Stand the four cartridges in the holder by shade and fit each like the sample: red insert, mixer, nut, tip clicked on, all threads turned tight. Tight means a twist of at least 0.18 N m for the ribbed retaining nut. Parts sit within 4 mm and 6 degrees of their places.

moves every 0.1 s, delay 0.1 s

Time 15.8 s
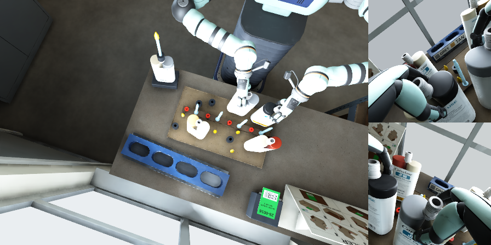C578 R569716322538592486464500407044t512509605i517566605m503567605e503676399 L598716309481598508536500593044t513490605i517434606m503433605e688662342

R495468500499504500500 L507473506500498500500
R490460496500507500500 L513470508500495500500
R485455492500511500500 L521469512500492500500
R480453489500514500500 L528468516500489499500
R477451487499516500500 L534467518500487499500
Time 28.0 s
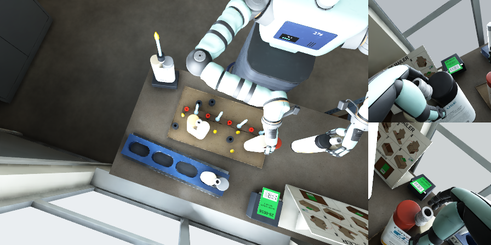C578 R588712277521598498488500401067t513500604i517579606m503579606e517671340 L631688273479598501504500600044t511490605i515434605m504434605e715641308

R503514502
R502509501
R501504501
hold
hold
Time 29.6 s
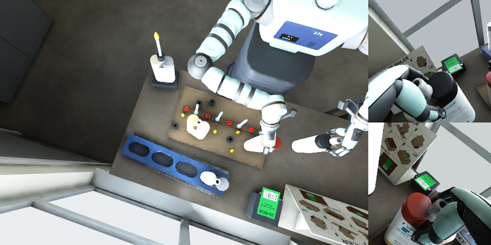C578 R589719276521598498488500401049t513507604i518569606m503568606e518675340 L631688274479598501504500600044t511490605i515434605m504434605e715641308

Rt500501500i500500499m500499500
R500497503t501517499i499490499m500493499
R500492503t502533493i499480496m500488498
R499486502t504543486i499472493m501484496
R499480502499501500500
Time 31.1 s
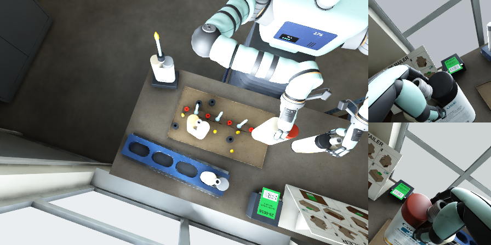C578 R585674284519598491458500409044t512510605i518567605m503567606e521642344 L631688273479598501504500600044t511490605i515434605m504434605e715641308

R494449513499510500500
R495459510500507500500
R497470508500504500500
R498483505
R499492503
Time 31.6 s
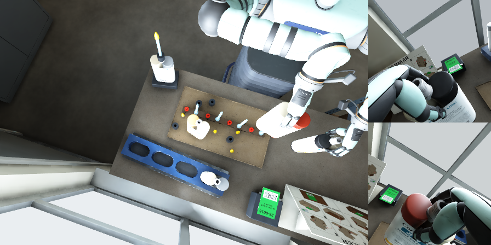C578 R583654288518598488446500416044t512510605i518567605m503567606e525625351 L631688274479598501504500600044t511490605i516434605m503434605e715641308

hold
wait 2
R499496503
hold
R499496504
hold
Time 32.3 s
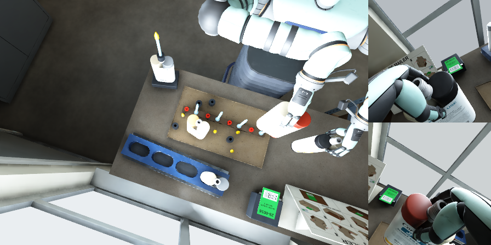C578 R583653288518598488446500416044t512510605i518567605m503567606e525625351 L631688274479598501504500600044t511490605i516434605m503434605e715641308

hold
hold
L503496491
L505496479
L508495467
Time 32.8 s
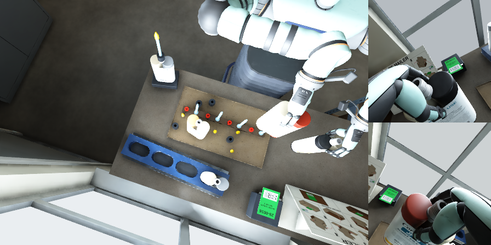C578 R583653289518598488446500416044t512510605i518567605m503567606e524625352 L632688270479598501504500600044t511490605i516434605m503434605e716642308

L510496458
L511496453
L511495452
L511495454
R499496503 L510495457
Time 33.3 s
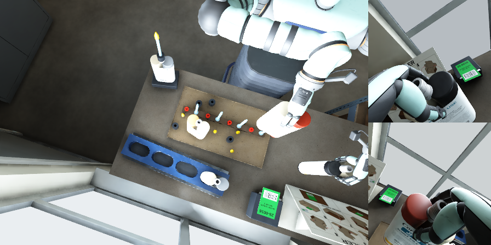C578 R583653288518598488446500416044t512510605i518567605m503567606e524625352 L638688245479598502504499600044t511490604i516434605m503434605e714647304

L508495466
L506495477
L502495490
L500495499
hold
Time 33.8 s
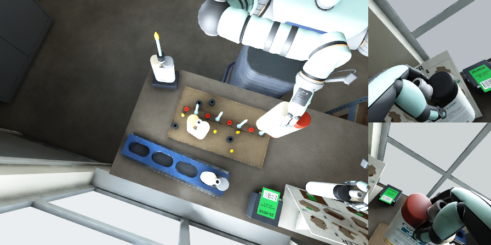C578 R583654288518598488446500416044t512510605i518567605m503567606e524625352 L641688231479598501504499600044t511490604i516434605m503434605e710650301

hold
hold
hold
L498495503
L498495504
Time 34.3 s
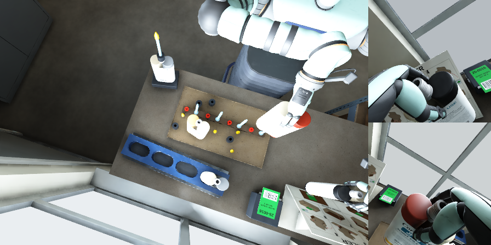C578 R583653288518598488446500416044t512510605i518567605m503567606e524625352 L641688231479598501504500600044t511490604i516434605m503434605e710650301

hold
hold
Rt506543484
hold
B500498500
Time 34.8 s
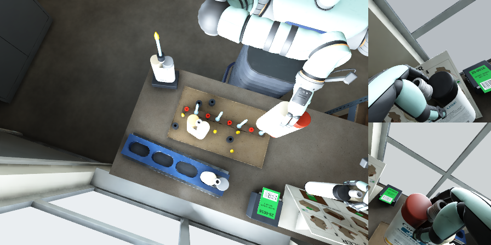C578 R583653288518598488446500416044t513510605i518567605m503567606e524625352 L641688231479598501504500600044t511490604i516434605m503434605e710650301

B500492500
R498496504500501500500 B500484500
Lt506457484 B500475500
B500466500
B500458500
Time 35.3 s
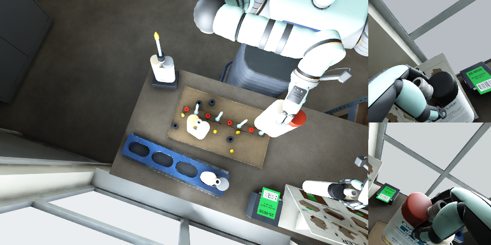C578 R576653291517598488445500416044t515510605i518567605m503567606e514625355 L634688233479598501504500600044t512490605i516434605m503434605e700650304

Rt502543484 B499452500
B499446500
B500441500
B500437500
B499434500
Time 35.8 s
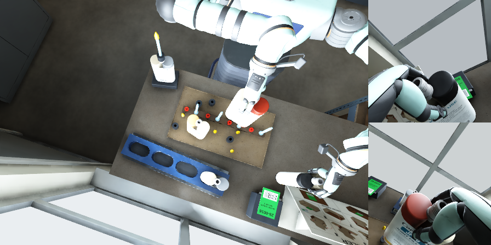C578 R551653299517598488445500416044t513510605i518567605m503567606e492625362 L609688242479598501504500600044t513490605i516434605m503434605e678650312

B499432500
B500431500
L500495503 B500431500
B499432500
B499435500
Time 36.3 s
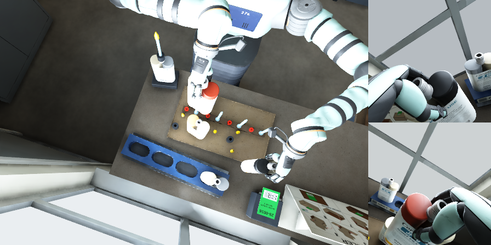C578 R515653311518598488446500416044t513510605i518567605m503567606e457625374 L573688253479598501504500600044t513490605i516434605m503434605e642650323

B500438500
Lt503457484m500517494 B500443500
B499449500
B499455500
B500462500
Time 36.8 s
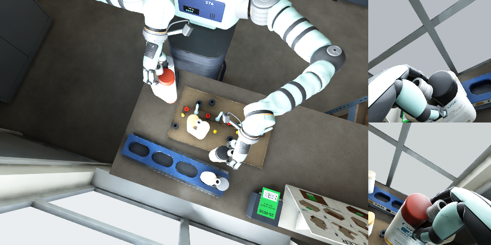C578 R480654322518598488446500416044t513510605i518567605m503567606e421625385 L538688264480598501504500600044t513490605i516434605m502434605e606650335

B500470500
B500479500
B500487500
hold
Lt502457484
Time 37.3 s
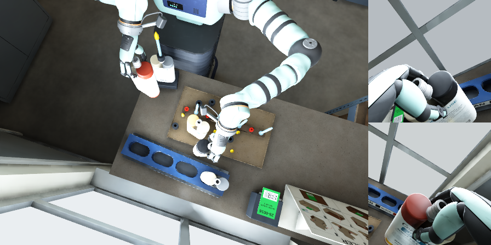C578 R468654326518598488446500416044t513510605i518567605m503567606e411625388 L526688268480598501504500600044t513490605i516434605m502434605e597650338

hold
hold
hold
hold
hold
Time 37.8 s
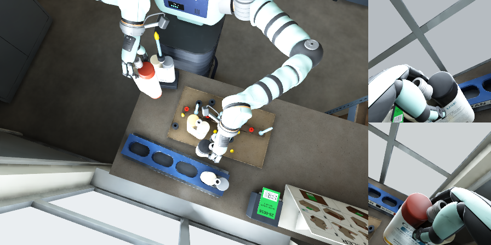C578 R470653325517598488446500416044t513510605i518567605m503567606e411625388 L528688268479598501504500600044t511490604i516434605m502434605e597650338

hold
hold
L490497501500501500500
L477498499500503500500
L465500498500505500500
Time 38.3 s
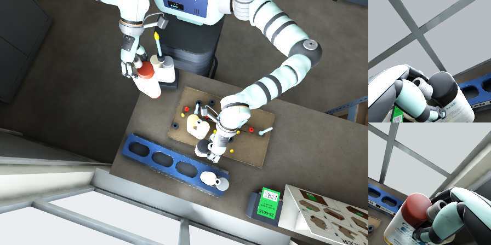C578 R470653325517598488446500416044t513510605i518567605m503567606e411625388 L525689267479598501505500600044t511490604i516434605m502434605e593650336

L456501496499507500500
L452503495499509500500
L451504495500511500500
L451506496500511500500
L452508496499510500500
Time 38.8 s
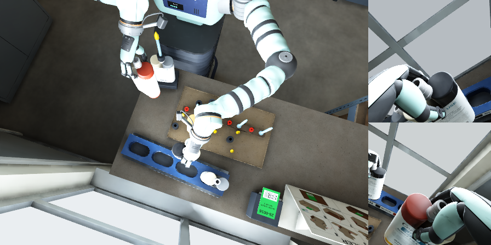C578 R469654325518598488445500416044t513510605i518567605m503567606e411625388 L500692263480598506521499598044t511490604i516434605m502434605e572655328

L455512496499509500500
L461515497499508500500
L474515499499505500500
L488513500499502500500
L497506502499501501500
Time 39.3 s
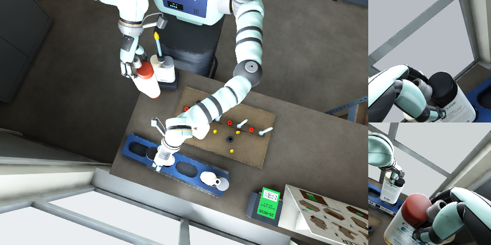C578 R469654325518598488445500416044t513510605i518567605m503567606e411625388 L480702260482598508535499594044t511490604i516434605m502434605e554663327

hold
hold
hold
L500496502
hold
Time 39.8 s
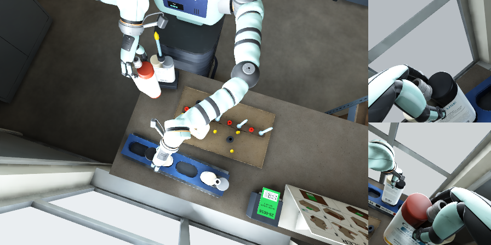C578 R469653325518598488445500416044t513510605i518567605m503567606e411625388 L480704260481598508535500594044t511490604i516434605m502434605e554664327

L500497503499500499500
L498498503499500498500
L498500503
L500501503
L501502503
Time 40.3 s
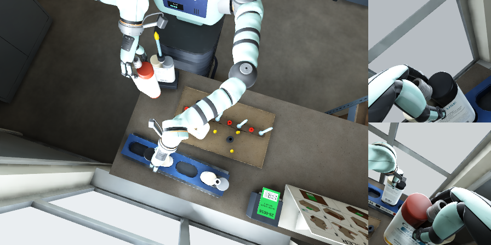C578 R469653325518598488446500416044t513510605i518567605m503567606e411625388 L478705260483598507535499594044t511490604i516434605m502434605e552664327

L501503503
L501504503
L501503503
L501501503
hold
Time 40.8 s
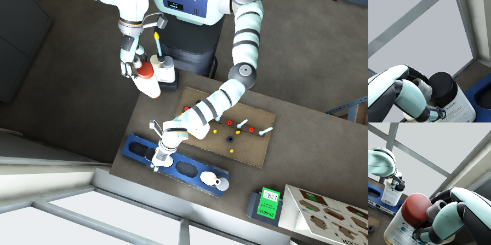C578 R469653325518598488446500416044t513510605i518567605m503567606e411625388 L478709260483598507535500594044t511490604i516434605m502434605e553666327

hold
hold
hold
hold
L502495503
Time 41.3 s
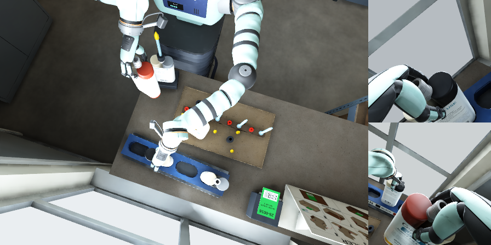C578 R469653325518598488446500416044t513510605i518567605m503567606e411625388 L478710260483598507535499594044t511490604i516434605m502434605e553666327

hold
hold
hold
L501502503e495502500
L501508503e495505500
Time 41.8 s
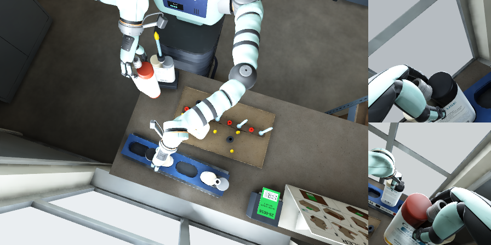C578 R469653325518598488446500416044t513510605i518567605m503567606e411625388 L479710260483598507535500594044t511490604i516434605m502434605e553666327

L501510502e495508500
L501509502e495508500
L501507503e495507500
L501504503e496505501
Le495503501
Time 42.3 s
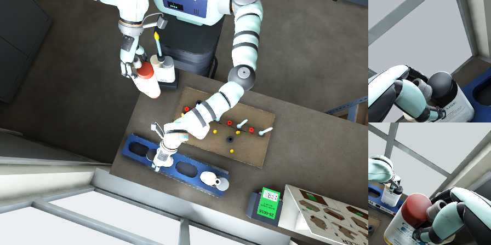C578 R469653325518598488446500416044t513510605i518567605m503567606e411625388 L479717260483598507535499594044t511490604i516434605m502434605e553670327

hold
hold
hold
L501498503t502476496i501515498m501509498
L501498503499501500500t500499500i500501500m500501500
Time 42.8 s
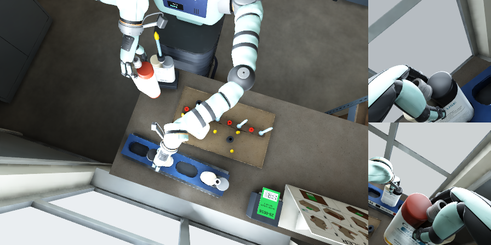C578 R469653325518598488446500416044t513510605i518567605m503567606e411625388 L479718260483598507535500594044t511491604i516434605m502433605e553670327

Lt500501500i500499500m500499500
Lt500501500i499499500m500499500
Lt500501500i500498500m500498500
L501496502t501502500i500498500m500498500
L503486502t501507500i501492500m500492500
L505474501500499499500t502509500i501487500m501487500
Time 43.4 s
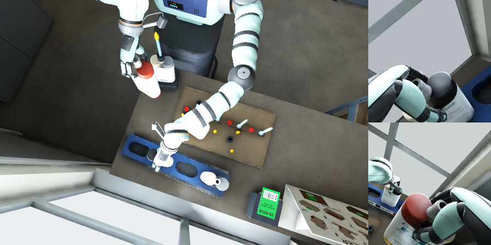C578 R469654325518598488446500416044t513510605i518567605m503567606e411625388 L479717260483598507536500593052t511495604i516430606m502430605e553669327

L508462503499500497500t502506500i501491500m501491500
L512455507497502495500t501502500i501498500m501497500
L517457517496504493500t501499500m501502500
L521462527495505490500e524471503
L526472536494505488500t500499500
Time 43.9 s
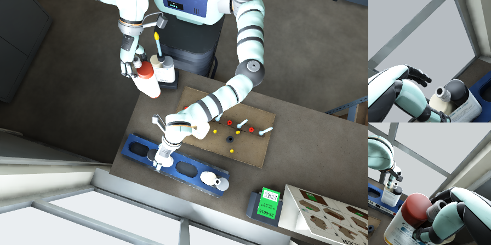C578 R469653325518598488446500416044t513510605i518567605m503567606e411625388 L485697264492600502539501592067t513501604i518421606m503421606e562656327

L530482543494505487500
Rt503543484i499471492m501482494 L531491546494506486500
R500496502 L531496547494506486500
L531501545495505487500
L529506542495505488500
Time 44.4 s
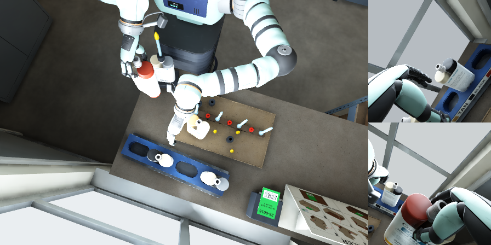C578 R469653326518598488446500416044t512510605i517566605m504567606e411625388 L500691285513599490548503588066t513500604i518421606m503422606e578646332

L524513532496504490500
L519520521498503493500
L514524509499502495500
L509521502499501497500
L505512501
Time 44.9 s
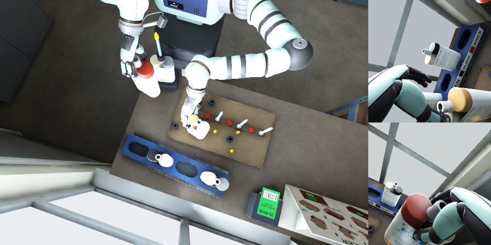C578 R469653326518598488446500416044t512510605i517566606m504567606e411625388 L513699298527594481554501584066t513500604i518421606m503422606e587646335

L502503501500500499500
L500499502
hold
hold
hold
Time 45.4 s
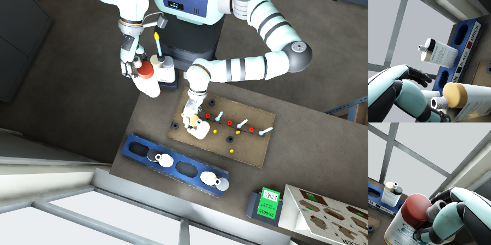C578 R469653326518598488446500416044t512510605i517566606m504567606e411625388 L514703298529594481554500584066t513500604i518421606m503422606e588648334

L500499500
L499499500
hold
hold
hold
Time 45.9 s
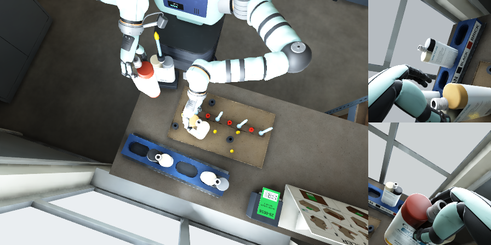C578 R469653325518598488446500416044t512510605i517566606m504567606e411625388 L514703298529594481554500584066t513500604i518421606m503422606e587648334

L503508500500501500500
L505518498
L507520497
L507520497
L506518497
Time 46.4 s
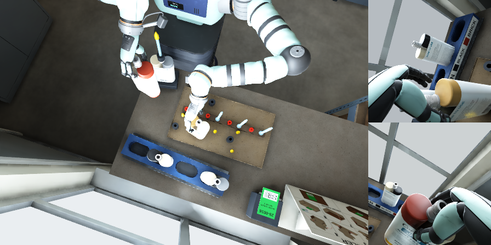C578 R469653325518598488446500416044t512510605i517566606m504567606e411625388 L516711296529594481555500583066t513500604i518421606m503422606e589652334

L505516498e502507499
Rt505543484 L504512499
L503509500
hold
L500500501
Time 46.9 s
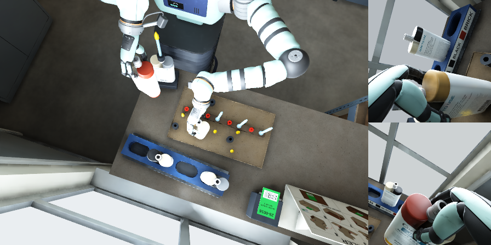C578 R469653326518598488445500416044t512510605i517566606m504567606e411625388 L518719295529594481555500583066t513500604i518421606m503422606e590656333

hold
hold
R498499498 Lt500497500m500502500
R497503493 Lt500495500i500503500m500505500
R496506489500499500500 Lt500495500
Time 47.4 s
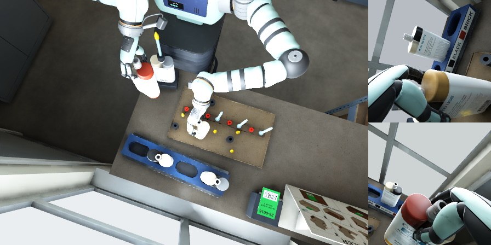C578 R469654324518598488445500416044t512510605i517566606m504567606e411625388 L518719295529594481555500583064t513499605i518421606m503423606e590656333

R494508486 Lt500495500m500505500
R493511483500499500500 Lt500495500i500502500m500505500
R493513480500498500500 Lt500495500i500502500m500505500
R492514479499498500500 Lt500496500i500502500m500505500
R492515478499498500500 Lt500501500i500503500m500506500
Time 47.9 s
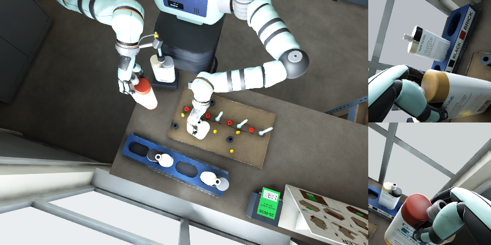C578 R465663313518598490448500415044t512510605i517566606m504567606e411634382 L518719295529594481555500583051t513492604i518426606m503431606e590656333

R492515478500498500500 Lm500501500
R492515478500497500500 Li500502499
R492515478499497500500 Li500503499
R491515479499497500500t506543484m500482494 L501497502i500504500
R492515479 L501491502i500505500
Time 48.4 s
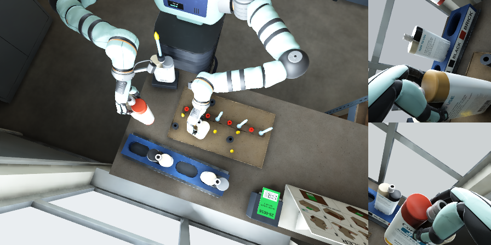C578 R461674299518598491453501412044t513510605i517566606m504567606e411645376 L518719294529594481555500583050t513494605i517430605m503431606e590656333

R492515479500498501500 L500485501i500505500
R492516479500497501500 L499481500t500499500i500501500
R493516479499497500500 L498479496500499500500t501483499i500510499m500506499
R492516479499497500500 L495477483500497500500t502467493i500520496m500512497
R492516479499497500500 L492475469500496500500t503457486i499527492m500515495
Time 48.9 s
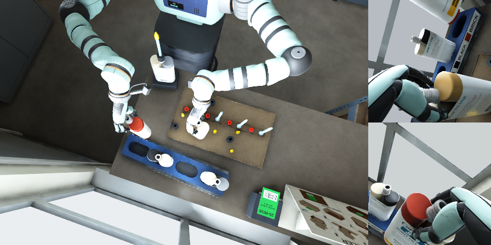C578 R457685286518598492457501410044t514510605i517567606m503567606e415654371 L517710290529594482553500585034t513484604i518438605m504437605e589652334

R492517479499498500500 L489478459500495500500t504462484i499526491m500515495
R493518480499498500500 L486480452499493500500t503476488i499519492m500514497
R493517482 L485484448499492500500t502486493i500515494m500510498
R494516484500498500500 L486487448499493500500t498517508i499491504m500493505
R496511490t502543484 L489492460498495500500t499515509i498493505m500496505
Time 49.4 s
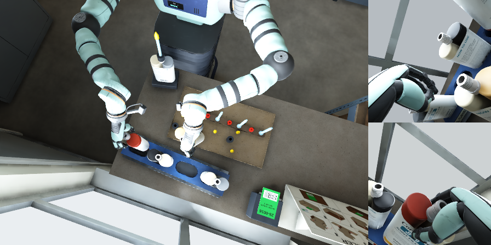C578 R453697274518598493460501408044t514510605i517567606m503567606e422662367 L511701263531594487542499591000t512457597i518454602m503453601e572653329

R499502497 L495497483t500511508i500496504m500498504
R501496502 Lt500501503i500502501m500503501
Lt501496501i500506500m500505500
Lt501495500i500507500m500505500
Li500506500m500505500
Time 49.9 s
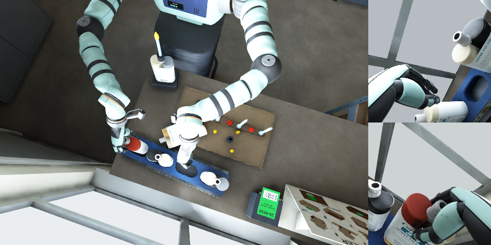C578 R453698273518598493461501408044t513510605i517566606m503567606e423663366 L510700259531594486541500591000t513466605i518453606m503454605e568654328

Lt501490496i499507497m500503498
L500498502t502478490i498515493m501507496
R499499501 L500490503t502487494i499507496m500500499
R498504498 L501481503t501512502i500488502m500484503
R498507498 L505478505501502501500t500535502i499469501m500469502
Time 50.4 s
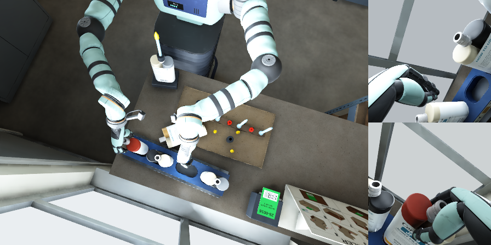C578 R452700272518598493461501408044t513510605i517566606m503567606e424664366 L509698259531594486541500591000t512460603i519456605m504456604e568654328

R498508499 L511480507503504503500t500538501i500470500
R500505501 L523486512506508506500i499477498m500480498
L534491518508513509500
L542496521511517511500m500495499
L544500522513519513500
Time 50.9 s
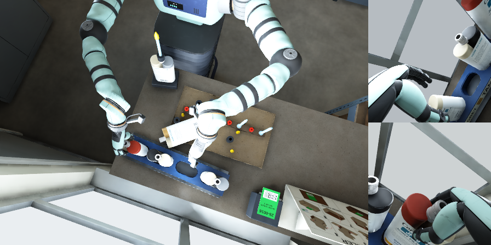C578 R452704271518598493461501408044t513510605i517566606m503567606e425666366 L520692265519598491555497584063t512498604i518422605m503423605e582651331

L542503521513520514500
L540504520513519513500
L539505520512518512500
L538506520511516511500
L532505517508512509500
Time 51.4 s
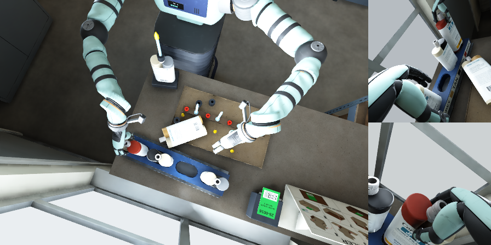C578 R452704271518598493461501408044t513510605i517566606m503567606e425666366 L544695277494599512583498556065t512499604i518421605m504422605e608659344

L524503514505508506500
L514501510503504503500
hold
L500499502
hold
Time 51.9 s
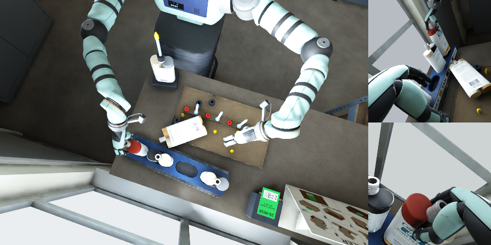C578 R452704271518598493461501408044t513510605i517566606m503567606e425666366 L551696280489598518587501550065t512499604i518421605m504422605e612660347

hold
hold
hold
R500494503 L500497504
Rt502543484
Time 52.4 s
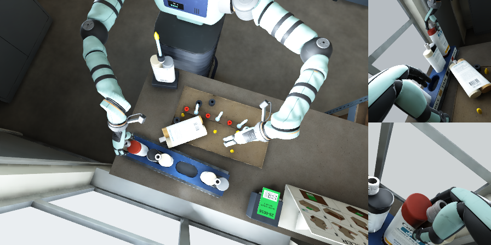C578 R452704271518598493461501408044t513510605i517566606m503567606e425666366 L551696281489598518587500550065t512499604i518421605m504422605e612660347

hold
hold
R500499503500499500500
R499501503
R499501503
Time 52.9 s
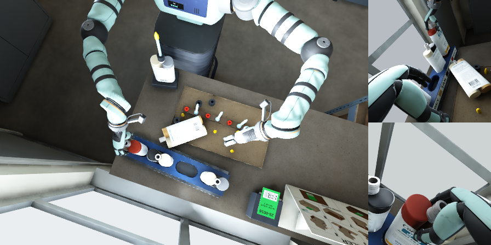C578 R452704271518598494462501408044t510510604i517566606m503567606e425667366 L551696281489598518587500550065t512499604i518421605m504422605e612660347

R499501503
R500502503 L500498502
R500504503
R499505503
R499504503t506543484i500472492
